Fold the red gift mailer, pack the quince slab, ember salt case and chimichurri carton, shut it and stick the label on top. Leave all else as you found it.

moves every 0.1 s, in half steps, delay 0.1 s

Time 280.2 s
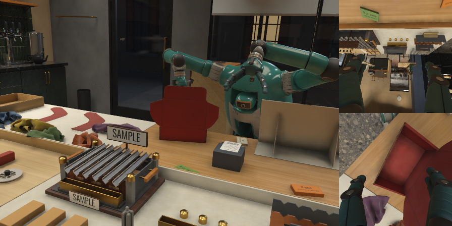C515 R521586623510599490546487412126t500425645i512574646m488574647e502527702 L576544514465565432589500454126t500575645i512426647m488426646e666524531

hold
hold
hold
hold
R536488487499478503500t500503501i500498501m500498501 L517520488508484504500t500492500i500509500m500510500
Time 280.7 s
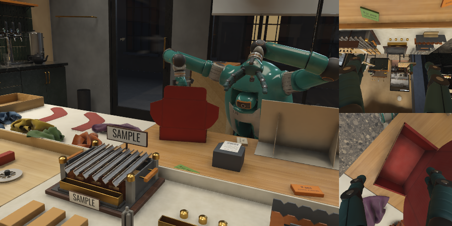C515 R521586623510599490546487412126t500425645i512574646m488574647e502527702 L576544514465565432589500454126t500575645i512426647m488426646e666524531

R570478476499454503500t500508503i500494502m500494502 L534540475516466509500t500488500i500512500m500513500
R585474470499446503500t500503501i500498501m500498501 L542548468521460512500t500489500i500511500m500512500
R585474470499446503500t500507503i500494502m500495502 L542546468521460512500t500491500i500510500m500512500
R584474473497446503500t500512503i500491503m500491503e503482431 L540544469520460510500t500493500i500504500m500505500
R582472473497446503500t500514503i500489503m500489503 L541546471520460510500t500494500i500504500m500505500
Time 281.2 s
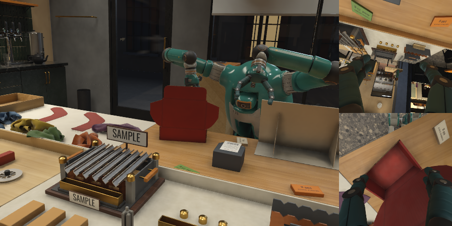C515 R538581617511599493575487435123t500430647i512570648m488571648e501526690 L585554508478572434597511480105t500562646i512439647m488441647e669528530

R581474472499446503500t500511502 L542546468519462510500t500496500i500504500
R583474471499446503500t500488496i500508497m500507497 L542546468519462510500t500500499
R585474470499446503500i500510496m500510496 L540546469520460510500t500499499
R583474471497446503500e532478415 L540546469520460510500t500501500m500503500
R583474471497446503500 L542546468520460510500t500494501i500505500m500507501
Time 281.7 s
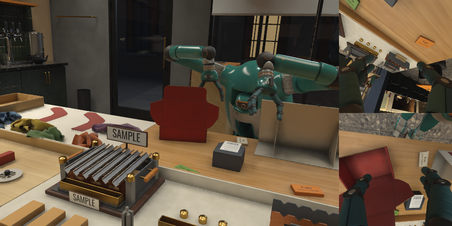C515 R560573610510599497598490480117t500433648i512567649m488567649e505521667 L596567500494582443596521520094t500557645i512445647m488445646e673533529

R583472471499448503500 L542546468519462510500t500498501i500501500m500502501
R584474473499448503500 L542548468519462510500t500499500m500498500
R581476472496446501500 L542546468521460512500
R574490474497446503500e550492432 L542546468521460512500e521508499
R564512478499446503500e547502439 L542546468519462510500e518506502
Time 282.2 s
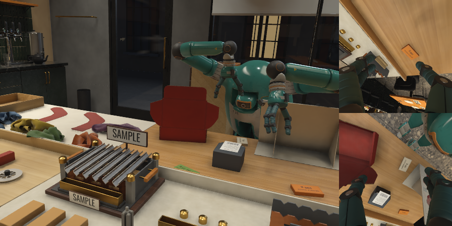C515 R583566602507600500595493531126t500428646i512571647m488571647e517517645 L608580492504591459579522558090t500554646i512447647m488447647e679537529

R550546485499446503500 L544546468519462510500
R535574490497446503500 L544546468520460510500
R525586491497448503500 L541546466519460510500
R525588493499446503500 L541546466519462510500
R527588493499446503500e518550466 L544546468519462510500
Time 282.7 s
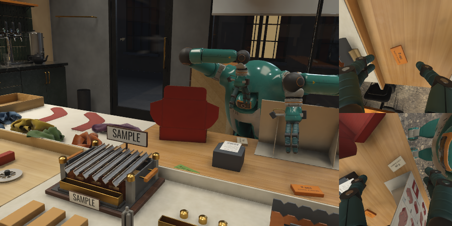C515 R595580598503600501568497573126t500427646i512571647m488571647e526525630 L620593484507598479550515585091t500555646i512447647m488446647e683540529

R527586493496446501500 L546546467519460510500
R525586493497446503500 L546548467519460510500
R523582494497450503500 L540546469519464510500
R515550495498470501500 L525528481511478507500
R506516498
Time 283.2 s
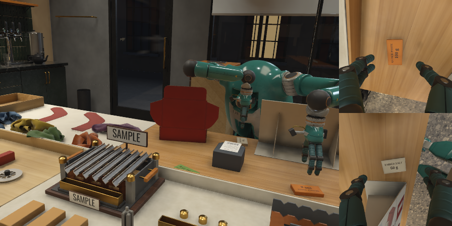C515 R602603596500600500524500597126t500427646i512571647m488571647e532539621 L632606475501600498514501599091t500555646i512447647m488446647e685545529

L501498502500500500500
hold
hold
L497502499e499484503
L498502501e496474501
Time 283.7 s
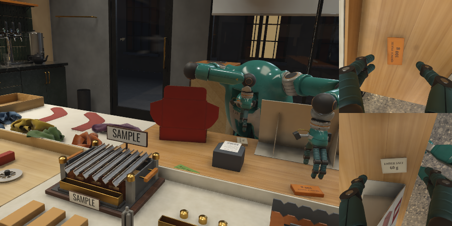C515 R603605596500600500520500598126t500427646i512571647m488571647e532541621 L633606475500600500511500599091t500555646i512447647m488446647e685546529

Le496472501
Le494474500
Le494472502
Le494470502
Re500500500 L501502502e492474503
